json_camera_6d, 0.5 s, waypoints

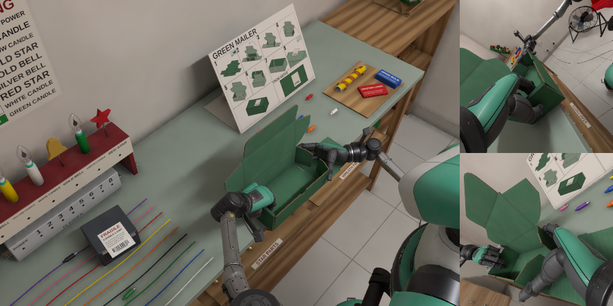R 246 42 1391, -70 60 -39, -71 -52 47, 96, tips 15 -29 114, 21 123 113, 4 120 116, -12 120 114, -26 111 98. L 94 167 1284, 7 44 90, -77 59 -23, 9, tips 16 -34 122, 24 -58 125, 6 -57 125, -10 -41 62, -21 -39 57. Base. Camera 1142, 0 -64 -76
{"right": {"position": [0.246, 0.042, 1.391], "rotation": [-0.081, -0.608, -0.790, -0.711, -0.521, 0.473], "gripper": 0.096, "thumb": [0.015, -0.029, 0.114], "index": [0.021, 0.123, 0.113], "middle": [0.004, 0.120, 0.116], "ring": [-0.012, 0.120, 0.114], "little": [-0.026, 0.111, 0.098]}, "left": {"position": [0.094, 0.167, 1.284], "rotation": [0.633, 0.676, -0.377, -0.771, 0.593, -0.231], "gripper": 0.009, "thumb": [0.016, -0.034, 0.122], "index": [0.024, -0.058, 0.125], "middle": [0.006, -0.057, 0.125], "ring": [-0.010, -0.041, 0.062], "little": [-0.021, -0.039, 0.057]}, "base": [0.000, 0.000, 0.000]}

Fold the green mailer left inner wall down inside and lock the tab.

{"right": {"position": [0.247, 0.044, 1.396], "rotation": [-0.074, -0.630, -0.773, -0.711, -0.510, 0.483], "gripper": 0.096, "thumb": [0.016, -0.029, 0.114], "index": [0.021, 0.122, 0.113], "middle": [0.004, 0.120, 0.116], "ring": [-0.012, 0.120, 0.114], "little": [-0.028, 0.113, 0.096]}, "left": {"position": [0.090, 0.170, 1.283], "rotation": [0.638, 0.669, -0.381, -0.724, 0.689, -0.003], "gripper": 0.000, "thumb": [0.019, -0.063, 0.110], "index": [0.021, -0.042, 0.118], "middle": [0.005, -0.037, 0.116], "ring": [-0.010, -0.042, 0.057], "little": [-0.021, -0.040, 0.053]}, "base": [0.000, 0.000, 0.000]}
